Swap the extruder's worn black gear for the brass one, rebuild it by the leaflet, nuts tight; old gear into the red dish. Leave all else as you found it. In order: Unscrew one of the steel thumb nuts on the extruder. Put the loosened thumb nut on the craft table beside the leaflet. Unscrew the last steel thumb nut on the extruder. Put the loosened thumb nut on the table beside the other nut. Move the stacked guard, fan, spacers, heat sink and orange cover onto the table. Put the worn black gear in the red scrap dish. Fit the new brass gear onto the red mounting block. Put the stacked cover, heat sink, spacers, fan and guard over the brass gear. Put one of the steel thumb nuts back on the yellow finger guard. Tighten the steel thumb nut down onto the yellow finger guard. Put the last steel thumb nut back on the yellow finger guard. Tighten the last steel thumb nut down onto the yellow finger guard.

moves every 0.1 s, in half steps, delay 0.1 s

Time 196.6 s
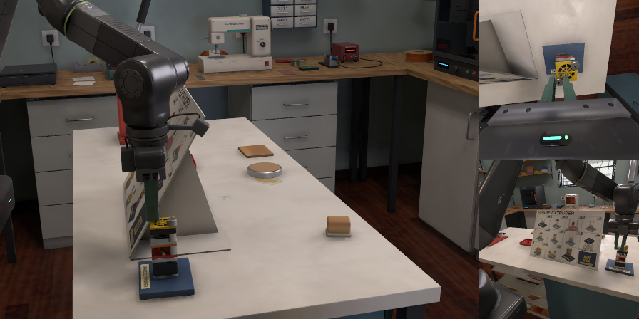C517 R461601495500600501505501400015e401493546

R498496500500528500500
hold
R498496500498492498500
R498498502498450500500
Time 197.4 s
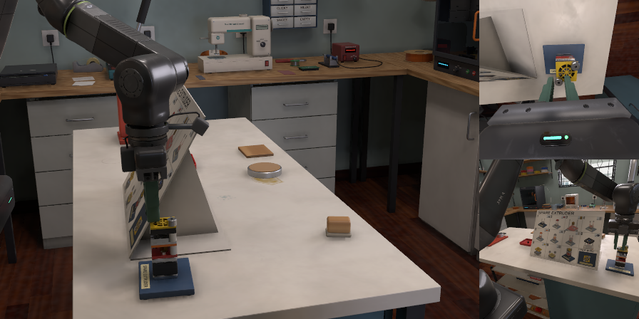C517 R461601495500600500531500405021e401493546

R498498502500382500500
R498498502500382500500
R498498502500382500500
R498498502500384500500
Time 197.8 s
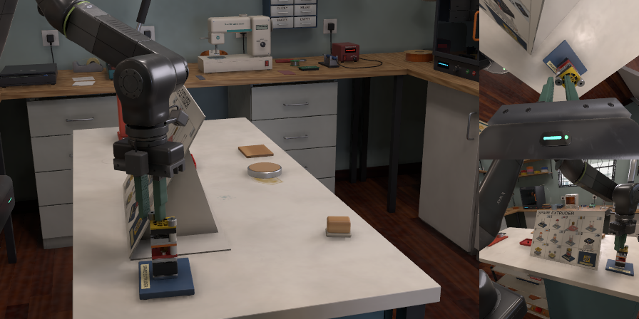C517 R461601495500600500594500465021e401493546

R498498502500384500500
R498498502500382500500
R498498502500382500500
R498498500500384500500
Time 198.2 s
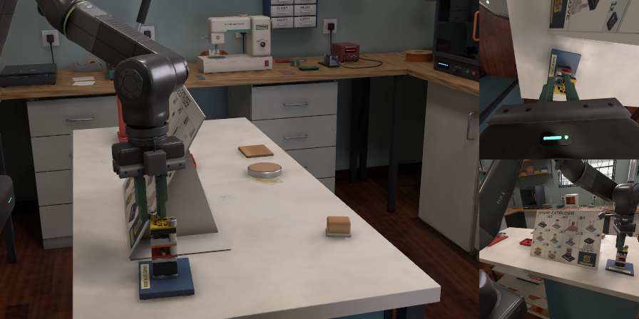C517 R461601495500600500586500551021e401493546

R498498500500384500500
R498498502500384500500
R498498502498382500500
R498498502498382500500
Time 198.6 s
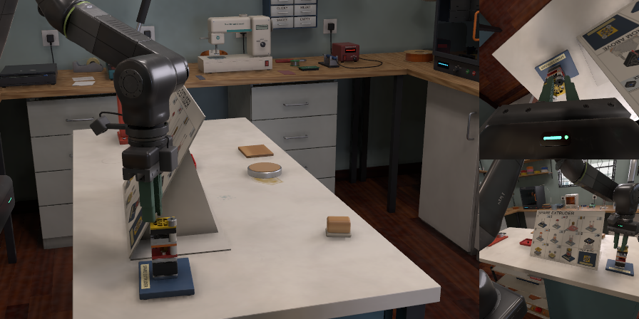C517 R461601495500600501515499599021e401493546

R498498502500384500500
R498498502500384500500
R498498502500382500500
R498498502500382500500
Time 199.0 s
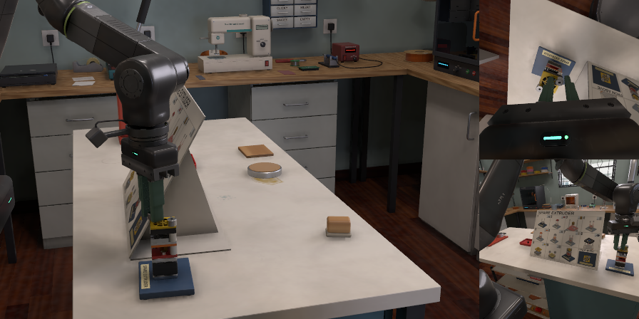C517 R461601495500600500432500574021e401493546

R498498502500384500500
R498498502500384500500
R498498502500382500500
R498498502500382498500
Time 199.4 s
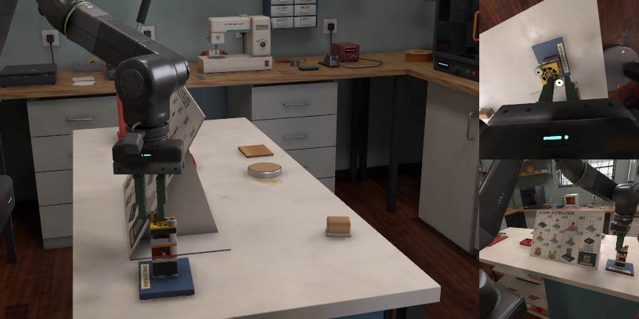C517 R461601495499600500400499493021e401493546

R498498502500392498489
R498496500500430500500
R498498500500472500500
hold
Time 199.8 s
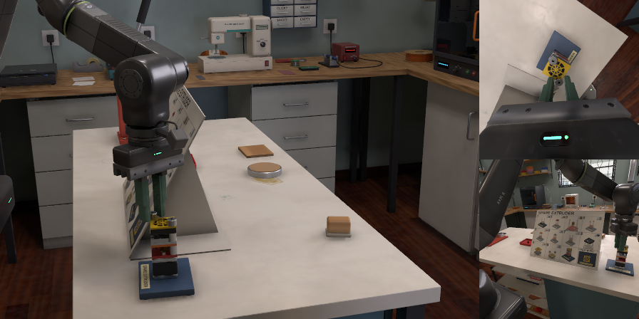C517 R461601495500600500431500427015e401493546

R498498502
R498498502498500500495
hold
R498498502500500500500
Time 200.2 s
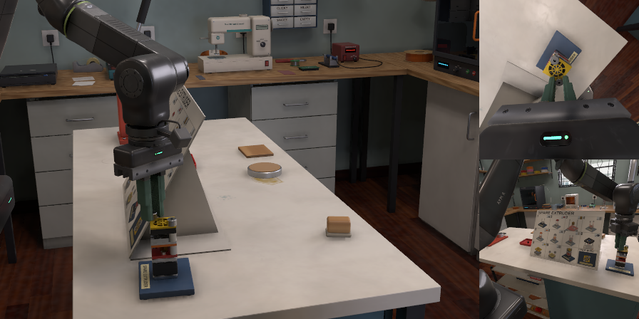C517 R461601495500600500433500425014e401493546

hold
R498498502500508500500
R498498502500550500500
R498498502500594500500
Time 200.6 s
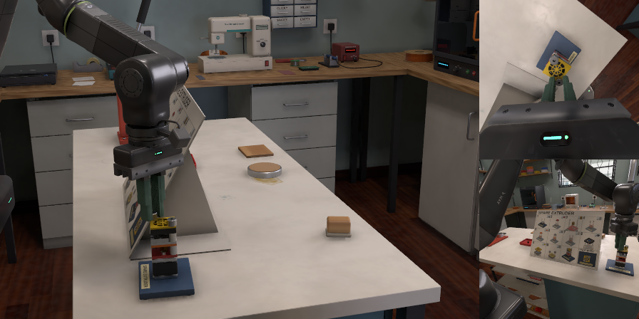C517 R461601495500600500428500431014e401493546

R498498502500612500500
R498498502500616500500
R498498502500618500500
R498498502500618500500
